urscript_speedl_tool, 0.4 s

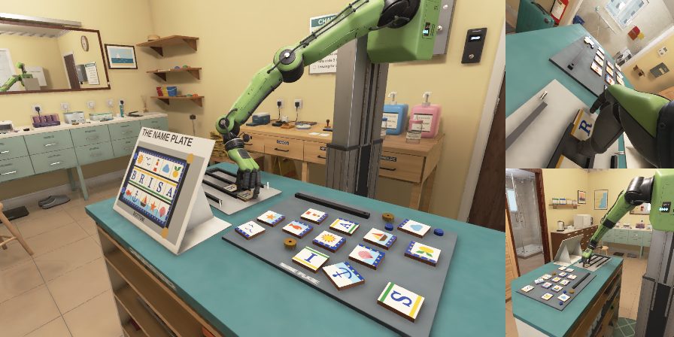R -31 340 789, -12 99 -10, 66 0 -75, 42, tips 15 8 125, 15 86 125, 6 43 74, -10 40 66. Base. Camera 367, -1 32 95, 100 3 0

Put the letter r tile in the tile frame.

speedl(in_tool([0.006, 0.001, 0.014, 0.00, -0.07, 0.01]), a=5)
rq_move(144)
set_thumb([0.000, 0.000, 0.000])
set_index([0.000, 0.000, 0.000])
set_middle([0.000, 0.000, 0.000])
set_ring([0.000, 0.000, 0.000])
set_base([0.000, 0.000, 0.000])
